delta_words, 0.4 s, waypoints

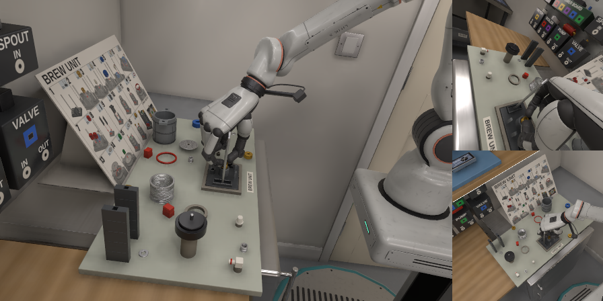R 46 435 668, 0 100 0, -79 0 -61, 1, tips 24 48 155, 26 79 158, 9 63 92, -14 59 82, -31 58 74. Base. Camera 1342, 6 51 86, 99 -12 0

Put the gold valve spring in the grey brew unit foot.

R left 1 down 2 tipaway 0 close 1t501505498i501495498m500500500r500500500l501500500 B500500500
